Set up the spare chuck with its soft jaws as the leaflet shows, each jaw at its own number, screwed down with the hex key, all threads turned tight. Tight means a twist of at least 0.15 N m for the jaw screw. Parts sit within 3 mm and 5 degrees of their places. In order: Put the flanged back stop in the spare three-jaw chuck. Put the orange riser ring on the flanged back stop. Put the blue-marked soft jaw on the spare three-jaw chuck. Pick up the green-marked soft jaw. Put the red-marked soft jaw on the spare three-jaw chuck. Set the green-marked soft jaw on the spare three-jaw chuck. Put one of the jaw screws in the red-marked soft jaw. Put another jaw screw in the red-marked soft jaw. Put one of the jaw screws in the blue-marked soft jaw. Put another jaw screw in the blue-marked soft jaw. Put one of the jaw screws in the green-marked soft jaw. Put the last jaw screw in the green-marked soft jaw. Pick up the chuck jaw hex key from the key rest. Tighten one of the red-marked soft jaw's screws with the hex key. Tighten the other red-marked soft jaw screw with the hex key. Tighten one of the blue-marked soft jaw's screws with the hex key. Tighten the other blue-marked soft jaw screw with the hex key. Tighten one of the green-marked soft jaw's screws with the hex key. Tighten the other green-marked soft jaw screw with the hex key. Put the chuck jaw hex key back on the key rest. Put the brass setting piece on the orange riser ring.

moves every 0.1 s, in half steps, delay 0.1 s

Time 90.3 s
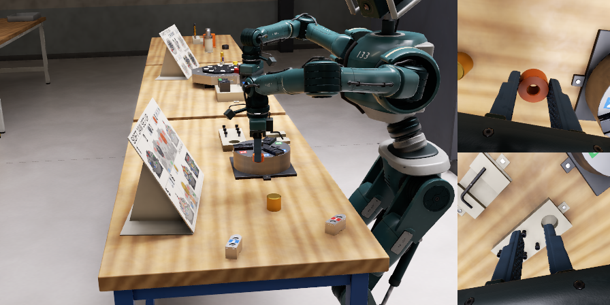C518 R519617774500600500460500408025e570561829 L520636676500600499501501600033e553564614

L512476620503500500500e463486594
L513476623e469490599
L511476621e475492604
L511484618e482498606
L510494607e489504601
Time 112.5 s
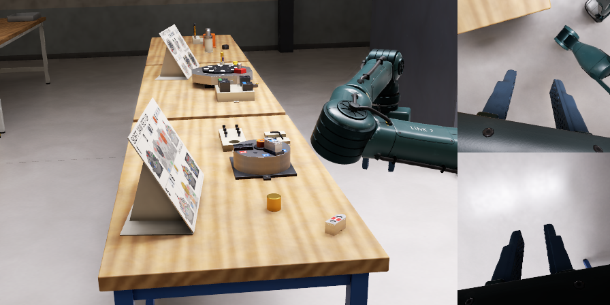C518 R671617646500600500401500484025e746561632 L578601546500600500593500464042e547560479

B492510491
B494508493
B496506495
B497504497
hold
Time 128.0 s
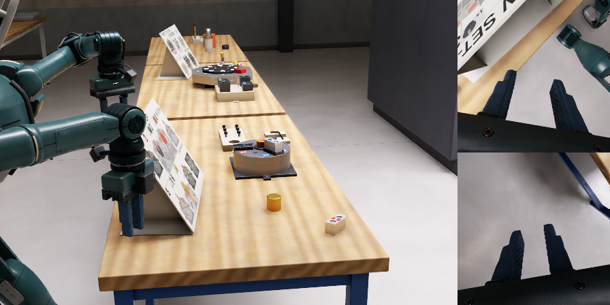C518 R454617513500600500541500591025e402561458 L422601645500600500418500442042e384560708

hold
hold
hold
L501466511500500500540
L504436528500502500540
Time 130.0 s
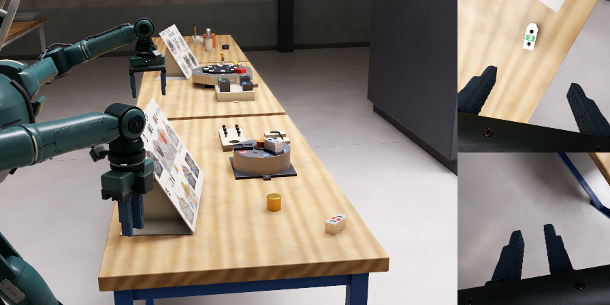C518 R454617513500600500541500591025e402561458 L433608733500600498404499471085e363571716

L506588529
L502592515
L502592504
L500594500
L500594500
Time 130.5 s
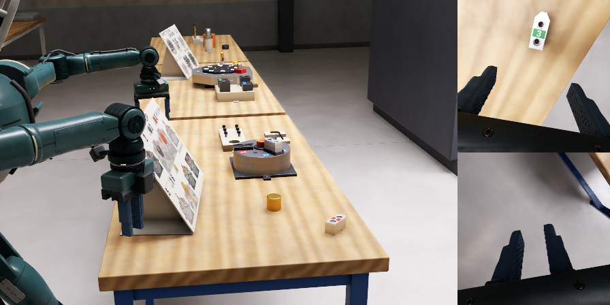C518 R454617513500600500541500591025e402561458 L434633736500600499404499471085e362576716

L500592500
L500584500
L500552500
L500518500
hold
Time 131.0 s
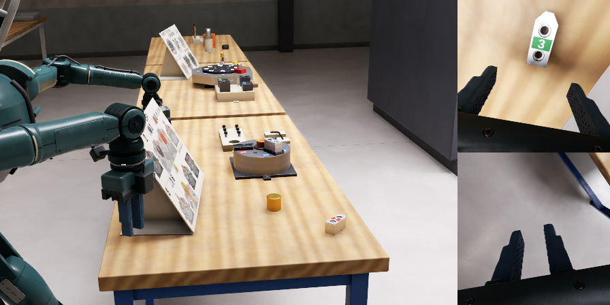C518 R454617513500600500541500591025e402561458 L434648736500600499404500471085e363578716

hold
L505514480500500500465
L511528458499498499500
L512536454e510498501
L508536461
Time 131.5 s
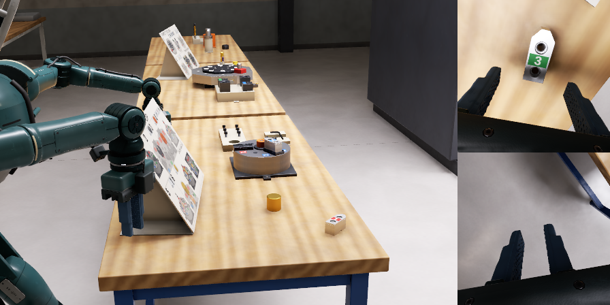C518 R454617513500600500541500591025e402561458 L436654728500600499405500470063e364578716

L505536477
L501536493
L500524500
L500512500
L500506500
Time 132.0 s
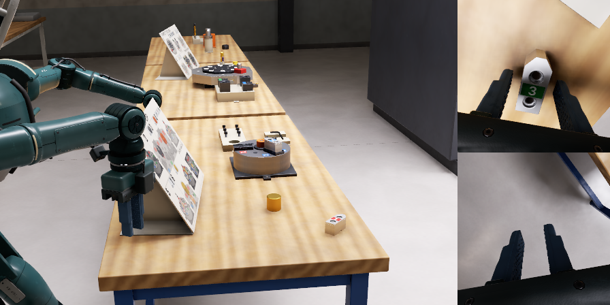C518 R454617513500600500541500591025e402561458 L436660726500600499405500470050e366579715

hold
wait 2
L500498500500500500460
L500498500500500500460
L500500500500500500460
L500500500500500500460
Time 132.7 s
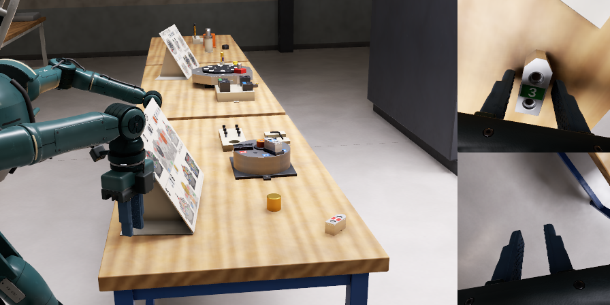C518 R454617513500600500541500591025e402561458 L436660726500600499405500470036e367579715

hold
hold
hold
hold
L500460500
L503418500
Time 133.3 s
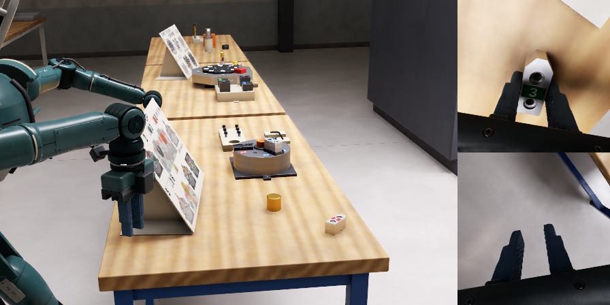C518 R455617513500600500541500591025e402561458 L436655726500600499405500470028e366579716

L509388502
L513380504
L514376505
L516374506
L517374505e525472493
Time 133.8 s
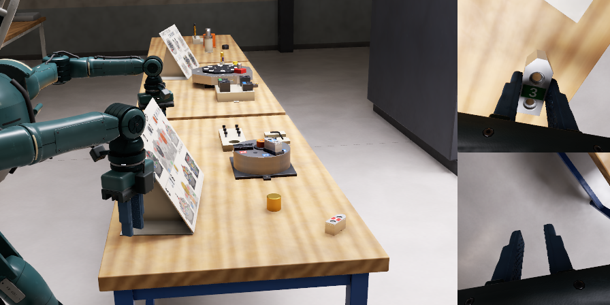C518 R454617513500600500541500591025e402561458 L439625727501600499405500470028e365575716

L517376505501498501500e532464491
L517374505
L516376504
L517376502
L516384504e547444475
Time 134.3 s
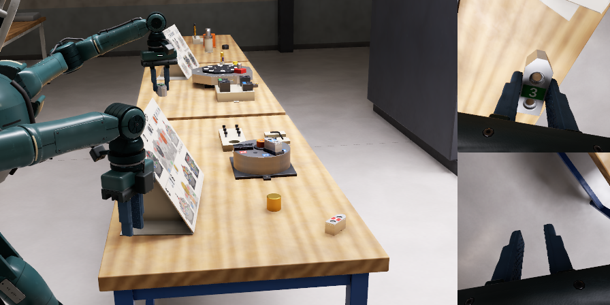C518 R454617513500600500541500591025e402561458 L444587728500600499405500469028e376564712

L511428502e529454480
hold
hold
L499502501
hold
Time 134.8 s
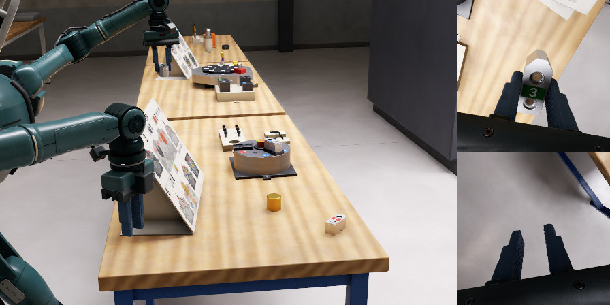C518 R454617513500600500541500591025e402561458 L445581729500600499405500469028e380558710

hold
hold
B500497502
B499494505
B498490507
B498487509
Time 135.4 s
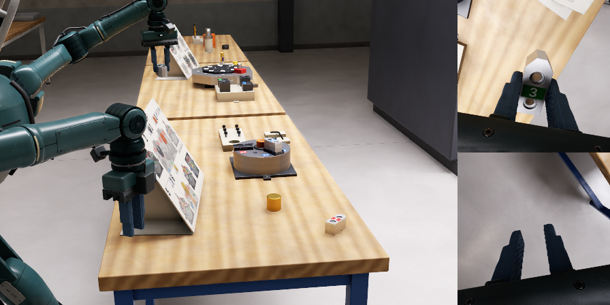C518 R455617512500600500540500592025e404561457 L443581728500600499405500468028e378558708

B497484511
B497481513
B496478515
B496475517
B496473519
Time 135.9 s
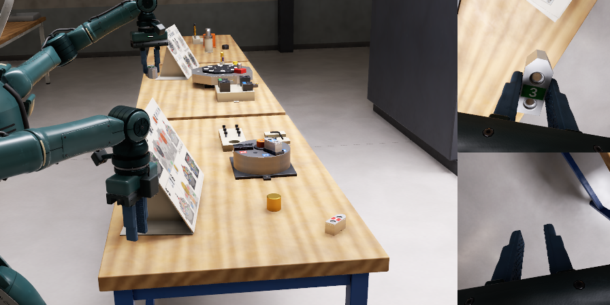C518 R458617506500600500534500594025e409561449 L433581720500600499407500462028e371558698

B496471521
B495469522
B495467523
B495465525
B494463526
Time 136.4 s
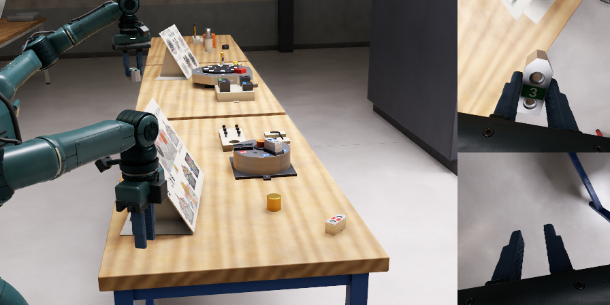C518 R463617498500600500527500596025e420561437 L421581711500600499411500455028e360558682

B494463526
B494462526
B494461527
B494461528
B494461528
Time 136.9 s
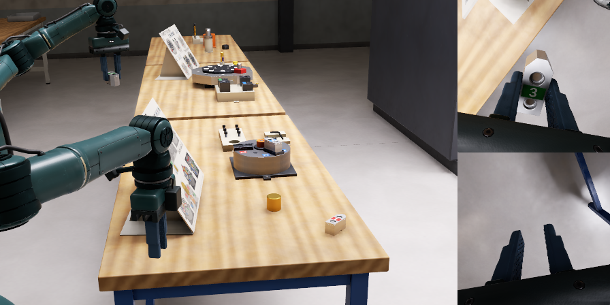C518 R471617489500600500516500599025e434561424 L405581694500600499416500445028e349558661

B494462527
B495462526
B495463526
B495464526
B494466524
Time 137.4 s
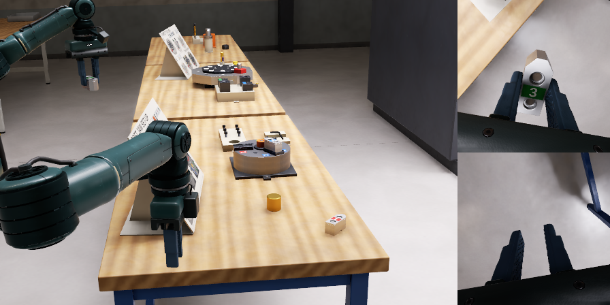C518 R479617482500600500507500600025e449561412 L394581681500600499422500438028e340558640

B495467523
B495469522
B495471520
B496473519
B496476517
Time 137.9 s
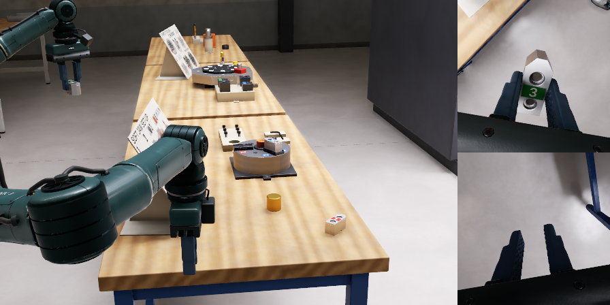C518 R486617476500600500498500600025e461561404 L385581667501600499427500432028e334558622

B497479515
B497482513
B498485511
B498488508
B498491506
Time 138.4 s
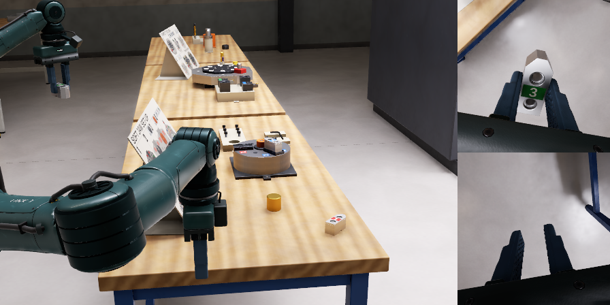C518 R490617473500600500494500600025e469561400 L381581659501600499430500428028e332558612

B499494504
hold
hold
B501498502
B502496504
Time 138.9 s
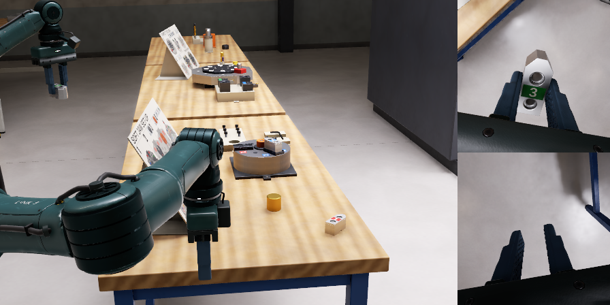C518 R491617473500600500493500600025e471561400 L380582658501600499431500428028e332558610

B503494505
B504492506
B505490507
B505488508
B506487510
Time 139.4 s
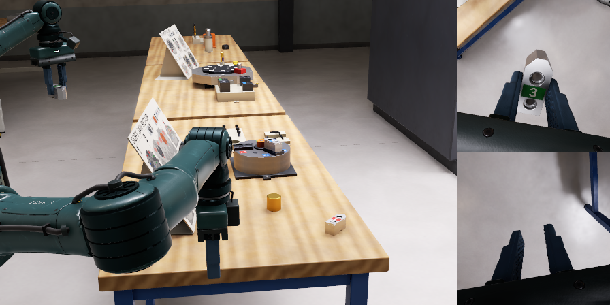C518 R496617473500600500490500600025e477561400 L380581655501600499433500426028e333558607

B507486511
B508484512
B509482514
L501498499 B510480515
B511479516
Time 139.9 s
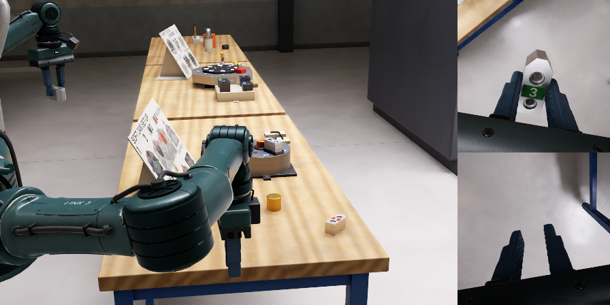C518 R505617474500600500485500599025e490561400 L380581651501600499436500423028e336558600

B511478517
B512476519
B513475520
B514474521
B514472521
